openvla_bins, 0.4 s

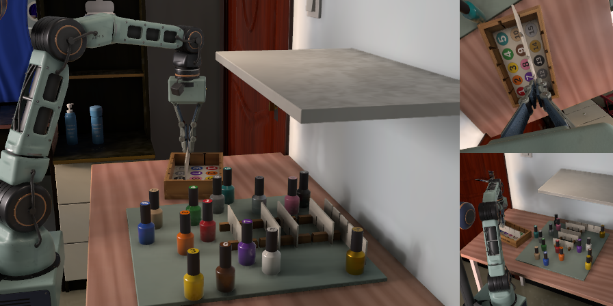R -112 -22 1541, -1 96 29, -100 0 -2, 2. Base. Camera 536, 0 -95 -30

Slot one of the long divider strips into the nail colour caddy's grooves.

128 135 130 130 128 128 0 128 128 128
